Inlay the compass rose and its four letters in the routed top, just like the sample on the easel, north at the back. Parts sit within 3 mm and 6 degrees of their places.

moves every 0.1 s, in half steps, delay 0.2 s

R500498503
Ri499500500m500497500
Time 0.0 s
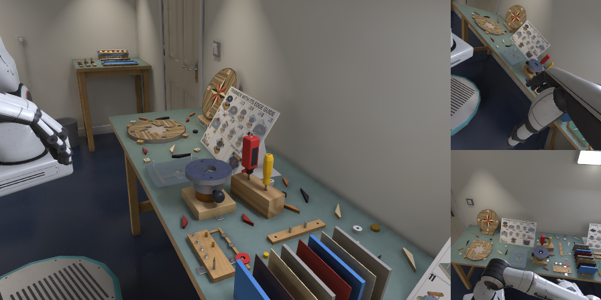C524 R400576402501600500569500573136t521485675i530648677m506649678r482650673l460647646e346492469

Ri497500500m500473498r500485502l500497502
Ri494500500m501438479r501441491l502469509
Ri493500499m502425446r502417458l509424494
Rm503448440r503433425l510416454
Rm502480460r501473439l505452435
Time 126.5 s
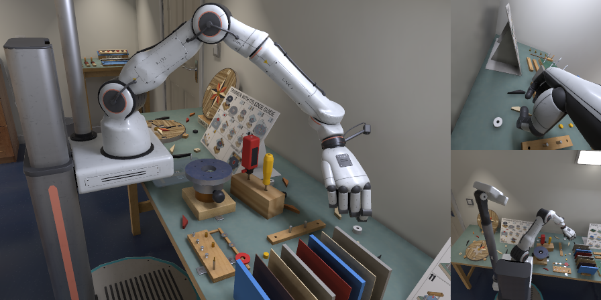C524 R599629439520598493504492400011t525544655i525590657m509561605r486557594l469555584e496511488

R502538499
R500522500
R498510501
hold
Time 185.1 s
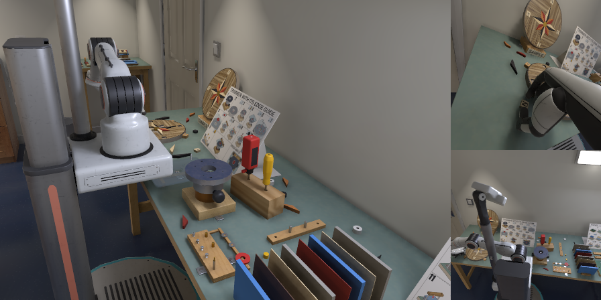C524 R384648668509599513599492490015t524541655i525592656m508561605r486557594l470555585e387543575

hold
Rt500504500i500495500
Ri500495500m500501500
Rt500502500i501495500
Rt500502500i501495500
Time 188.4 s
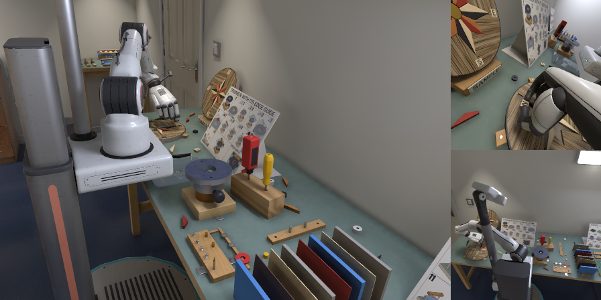C524 R442639654518597514554502416005t525546655i525583657m509562594r486559584l470557576e417529579

R519510492500508497500
R508508494500504497500
hold
hold
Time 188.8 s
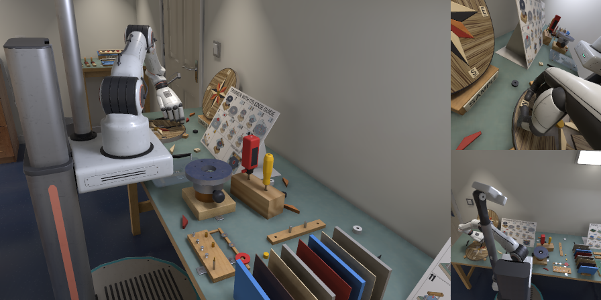C524 R448641652520597512545502411005t525546655i525583657m509562594r486559584l470557576e422531580

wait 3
R499496498
hold
R499498498
hold
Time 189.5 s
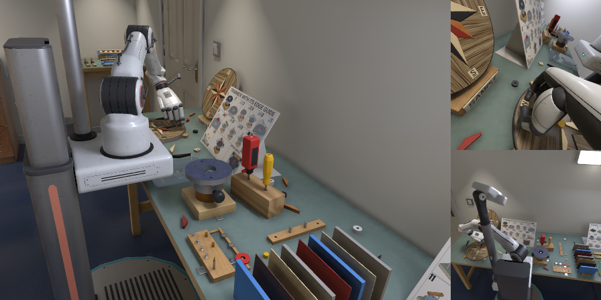C524 R449641652521597513544502410005t525546655i525583657m509562594r486559584l470557576e422531580

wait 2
R498502494503498500500
R498506490
R498506490502498499500
R498504494t499504498
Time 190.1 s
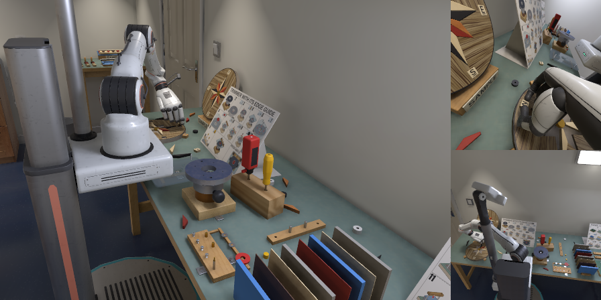C524 R448642652521597514545503411005t525546655i525583657m509562594r486559584l470557576e422531580

R498504494
R500504493
R502502496496500501500
R502502499488500504500
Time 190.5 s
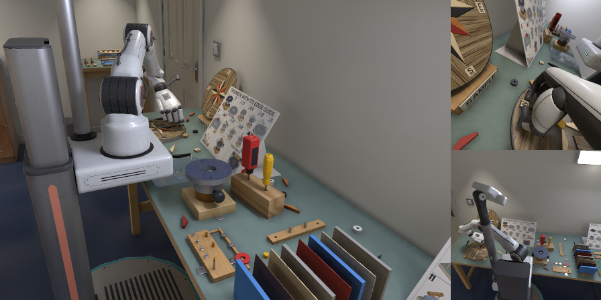C524 R448643651521597514545503411005t524546655i525583657m509562594r486559584l470557576e421530579

R501506502483500507500
R502508503480500507500
R501506502486500505500
hold
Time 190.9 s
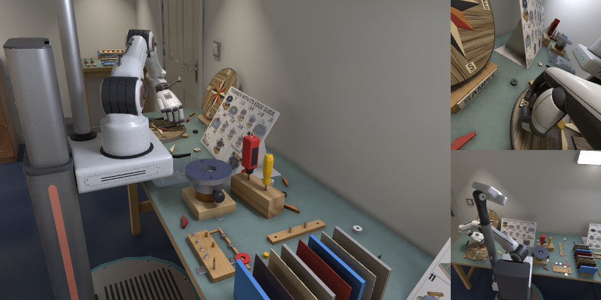C524 R448644651518598505546496411006t524546655i525583657m509562594r486559584l470557576e422536582

hold
hold
hold
Rt500502499i500498499
Rt500501500i500499500
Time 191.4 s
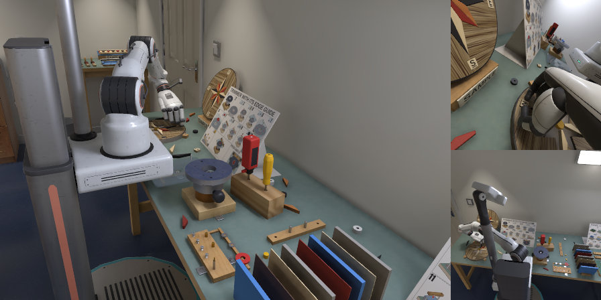C524 R448645651516599501546493411006t523546655i525583657m509562594r486559584l470557576e423541583

Rt500499500i500501500
Rt500498500i500502500
Rt500497500i500503500
R500498497500498500500t500496500i499505500m500500501r500500501l500500501
Rt500493500i499508499m500499504r500499503l500499502
Rt500493500i499506499m500499508r500497505l500500504
R499492498t501494501m500500508r500497505l500500504
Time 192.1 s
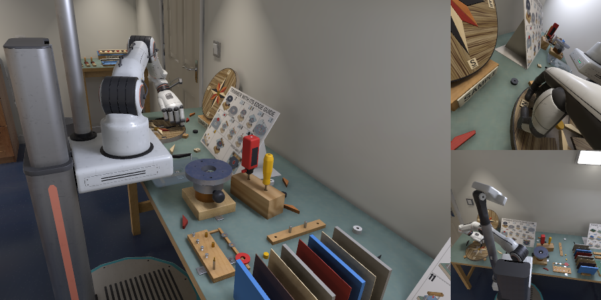C524 R448645651516599501546493412011t523543654i525588657m509562594r486559585l469557576e422541583

R500484497m500501506r500498504l500500504
R500470497t501501500m500500503r500500503
R502456496500502500500t500505500m500500502l501500502
R506438491r500501502l501499502
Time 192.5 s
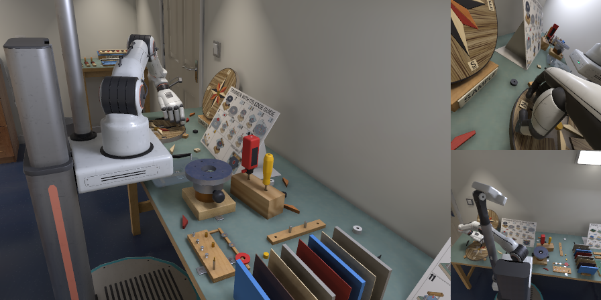C524 R448643651516599501546493412021t524536655i524593656m509562603r486556591l469557582e422540583

R510424483i500499500r500501502
R519412472
R528402456498500501500l500499501
R539402441
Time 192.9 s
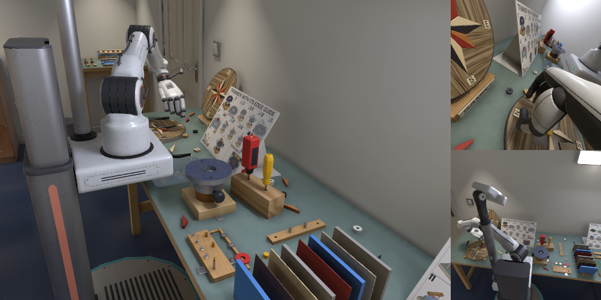C524 R450629648516599501546493411015t524541655i524593657m509561605r486557593l470556584e423531580

R547404428497502502500m500500501
R555414418
R557424411494502502500
R563434405494500502500
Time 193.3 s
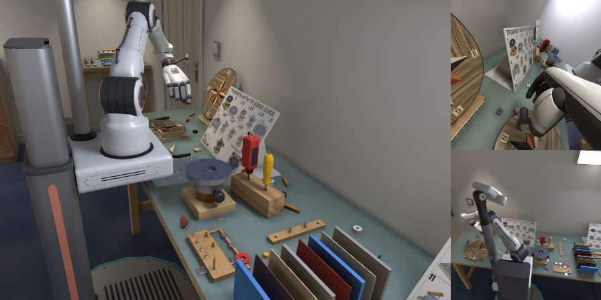C524 R458609636514599501546494411015t524541655i524593657m509561605r486557594l470555585e427511568

R566442400495502503500
R569450396495502503500
R569458393494502502500
R569468393494502502500
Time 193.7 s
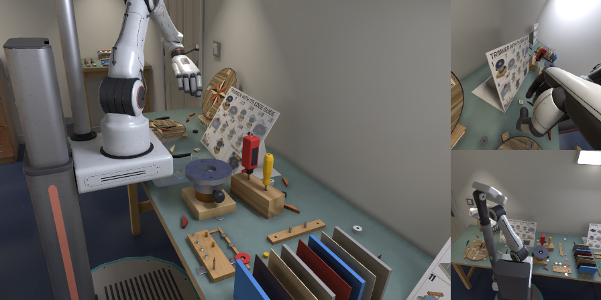C524 R472595616511599500546495411015t524541655i524593657m509561605r486557594l470555585e432494551

R571476392494502502500
R571482392494502502500
R572488391494502502500
R574494390495500503500
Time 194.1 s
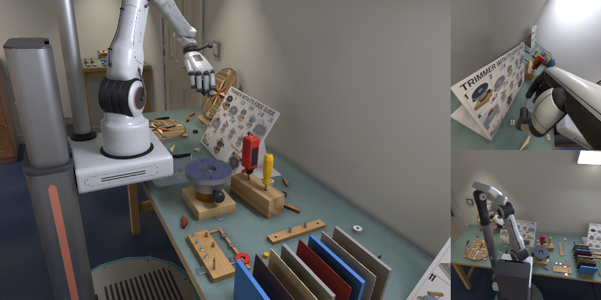C524 R487589593508600498546494411015t524541655i524593657m509561605r486557594l470555585e436484534

R572498391495500503500
R571498389494502502500
R573498388494502502500
R572498391494502502500
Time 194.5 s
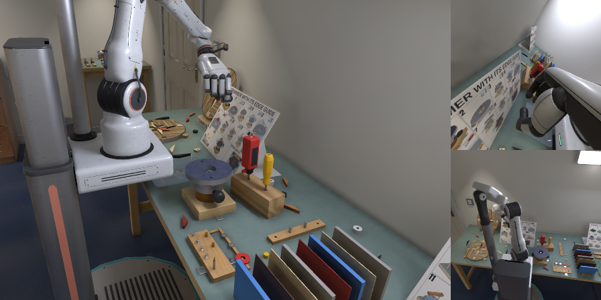C524 R503588570505600496546494411015t524541655i524593657m509561605r486557594l470555585e437480520

R572498391494502502500
R573500388
R572500391496500501500
R571500389495500503500
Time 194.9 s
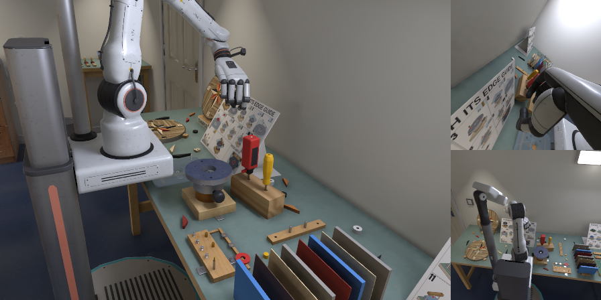C524 R518588547502600494545494411015t524541655i524593657m509561605r486557594l470555585e437478511

R572498391
R572498391496502501500
R571498392494502502500
R572500393
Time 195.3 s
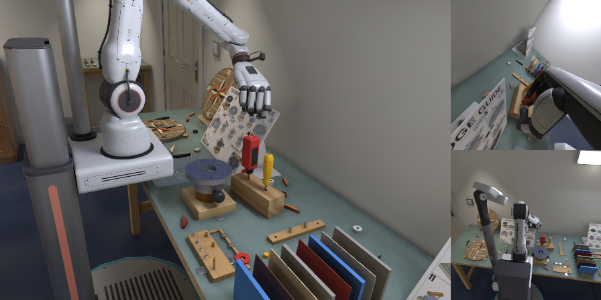C524 R534588523498600493546494411015t524541655i524593657m509561605r486557594l470555585e438478506

R572500391496500501500
R572498391494500502500
R572498391
R572502391496500501500
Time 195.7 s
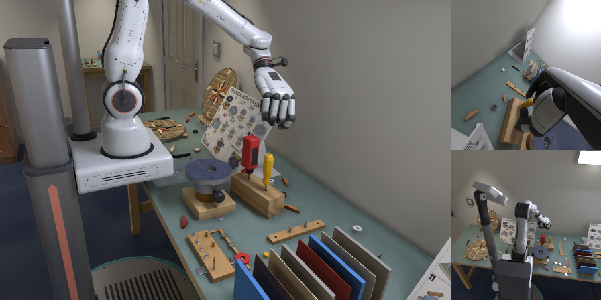C524 R549588500495599491545494411015t524541655i524593657m509561605r486557594l470555585e444479504

R571506392496500501500
R572512393494502502500
R570518395
R572526393496500501500
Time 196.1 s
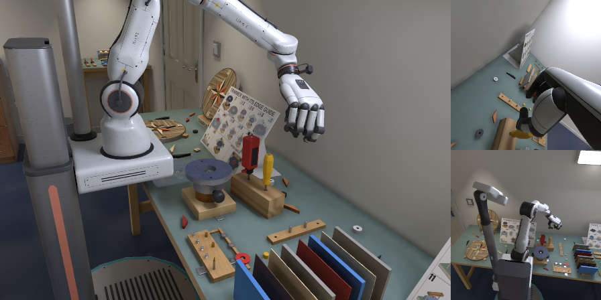C524 R565589477492599489545494411015t524541655i524593657m509561605r486557594l470555585e456482502

R570532395496500501500
R568540399496500501500
R563546402496500501500
R559552410494500499500
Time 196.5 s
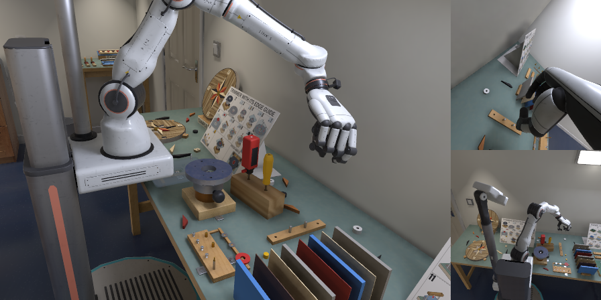C524 R580595455489599487545494411015t524541655i524593657m509561605r486557594l470555585e472489496

R555558415494500499500
R549560424
R542562434497500500500
R535562446497500500500
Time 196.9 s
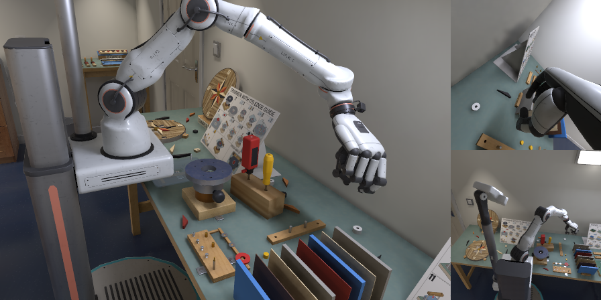C524 R593606436487598486545493411015t524541655i524593657m509561605r486557594l470555585e487501488

R533566450
R529570458496500498500
R522574462
R518574473
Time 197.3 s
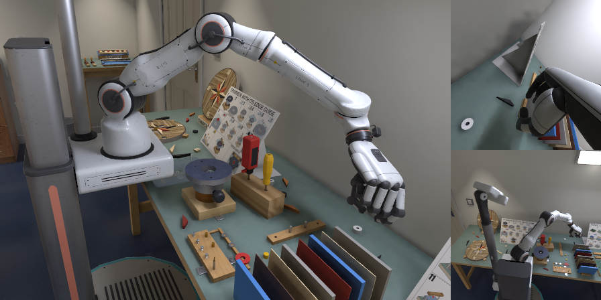C524 R601620424485598485545493411015t524541655i524593657m509561605r486557594l470555585e497515482

R513568481497498500500
R508562487
R504552492
R500536497
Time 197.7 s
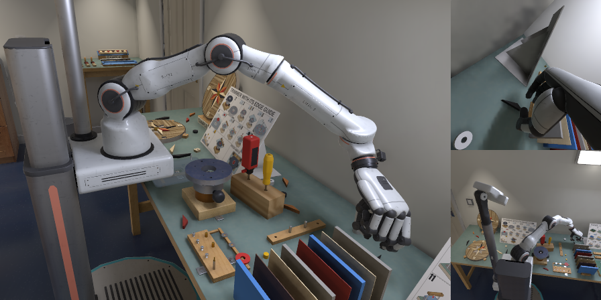C524 R605635418484597484545492411015t524541655i524593657m509561605r486557594l470555585e504527478

R500522500
R498508501
hold
hold
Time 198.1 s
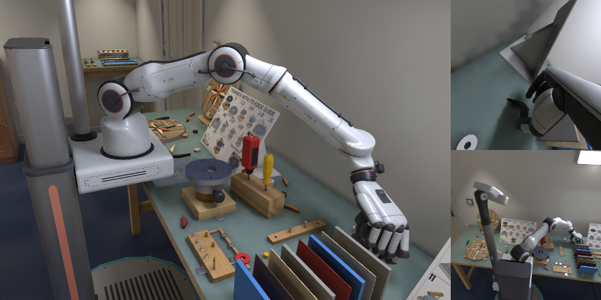C524 R605643418485597483545492411015t524541655i524593657m509561605r486557594l470555585e506533477

hold
hold
R497498500
hold
R497498502
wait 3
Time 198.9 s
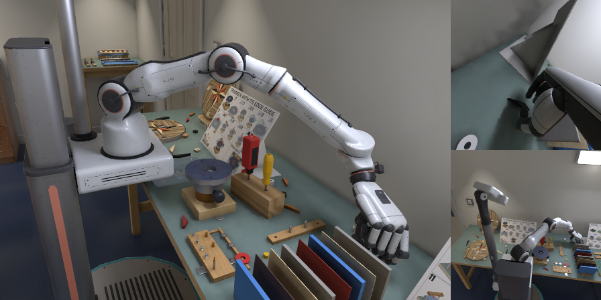C524 R605643418485597483545492411015t524541655i524593657m509561605r486557594l470555585e506533477

R490504485t500501499
R485510471t500503499i500497499m500501497r499500498l501501498
R486516476500502497500t500500499i500499500m500501500r499500500l501500500
R493514490t500502499i500497499m500500499r500500499l500500499
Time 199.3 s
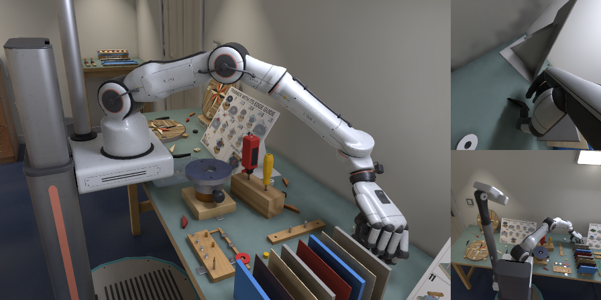C524 R605643417485597483545492411015t524541655i524593657m509561605r486557594l470555585e506533477

R497512500t500500501i500498500m500500502r500500501l500500501
R498506501t500501500m500500501
R498502501t500502500i500498500m500500497r500501497l501501497
R497500500t501500500i500499500m500500501r500500501l501500500
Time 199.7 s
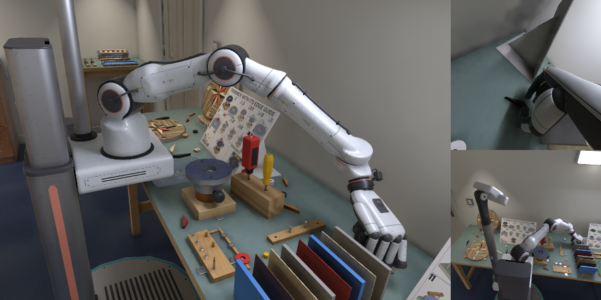C524 R603647413486598484544491411012t524543654i525590656m509562604r486557593l470555584e506535475

Rt500500501
Ri500501500
Rt499502500i500498500l500500501
Rt500505500i501495500
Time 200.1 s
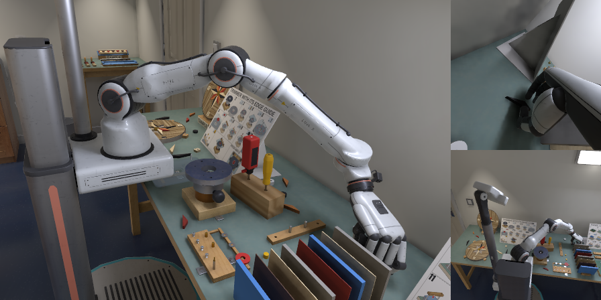C524 R603648413486598483544491411010t525544654i525589656m509561605r486557593l470555584e507535475

hold
Rt500504500i500495500
Ri500495500
Rt500503500i500495500
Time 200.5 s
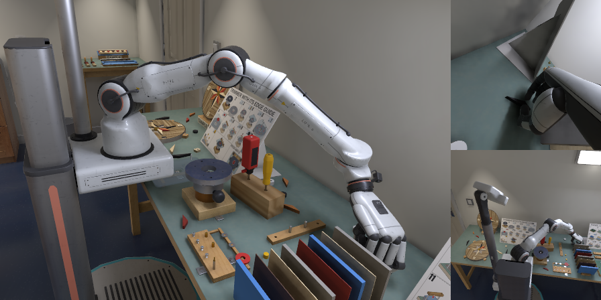C524 R603648413486598483544491411004t524548655i526585656m509561605r486557594l470555585e507535475

Rt500503500i500495500
Rt500504500i501495500
Rt500501499i500498499m500500499r500500499l500500499
Rt501501498m500500496r500500496l500501497
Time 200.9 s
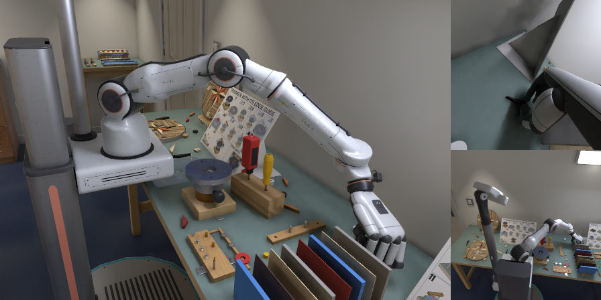C524 R603648413486598483544491411000t524550655i526580657m509561605r486557594l470555585e507535475

Rm500499495l501500496
Rm500500495r500500496l501501496
Rm500500496r500501496l501501497
hold
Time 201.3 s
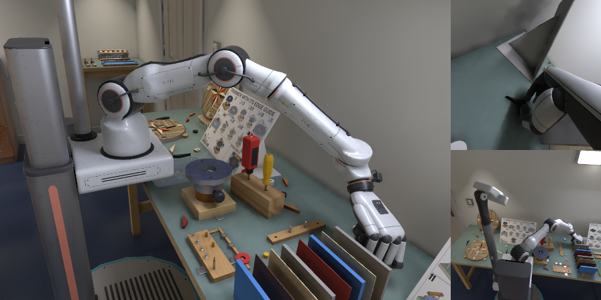C524 R603648413486598483544491411000t524550654i526580657m509561601r486557591l470556581e507535475

Rm500501498r500501497l500500498
hold
R498494501t500502499i500498499m500501498
R498488501t500504499i500497499m500500498r499501498l500501499
R497476502
